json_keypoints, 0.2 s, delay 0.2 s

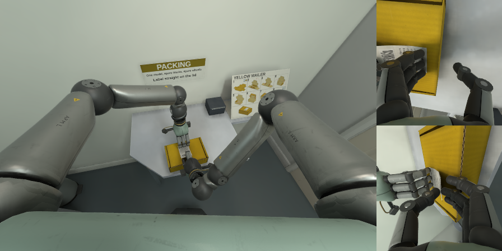R 421 12 907, 77 25 -59, -56 -17 -81, 0, tips 0 -7 142, 23 22 146, 0 11 144, -23 17 147. L 535 47 890, -8 -3 -100, 95 30 -9, 55, tips 0 37 145, 23 -36 147, 0 -36 147, -23 -35 147. Base. Head 1 53. Camera 127 2 1564, 60 1 -80, 2 -100 0
{"right": {"points": [328.4, -17.5, 977.5, 426.7, 13.9, 915.3, 415.2, 10.5, 898.7], "thumb": [0.0, -7.4, 142.3], "index": [23.0, 21.8, 145.9], "middle": [0.0, 10.7, 144.1], "ring": [-23.0, 17.1, 147.0]}, "left": {"points": [544.7, 51.0, 1009.0, 570.3, 58.4, 886.1, 498.7, 35.7, 892.9], "thumb": [0.0, 37.2, 144.9], "index": [23.0, -36.0, 146.6], "middle": [0.0, -35.9, 146.6], "ring": [-23.0, -35.3, 146.6]}, "base": [0.0, 0.0, 0.000], "head": [0.021, 0.920]}

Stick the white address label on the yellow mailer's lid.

{"right": {"points": [304.6, -27.1, 976.3, 402.9, 4.5, 914.3, 391.3, 1.1, 897.6], "thumb": [0.0, -7.5, 142.3], "index": [23.0, 33.3, 147.9], "middle": [0.0, 11.5, 144.3], "ring": [-23.0, 17.7, 147.1]}, "left": {"points": [543.3, 51.5, 1000.5, 569.9, 59.3, 878.4, 501.8, 37.8, 883.2], "thumb": [0.0, 37.3, 144.9], "index": [23.0, -31.3, 147.4], "middle": [0.0, -32.0, 147.4], "ring": [-23.0, -38.2, 146.7]}, "base": [0.2, 0.1, 0.000]}
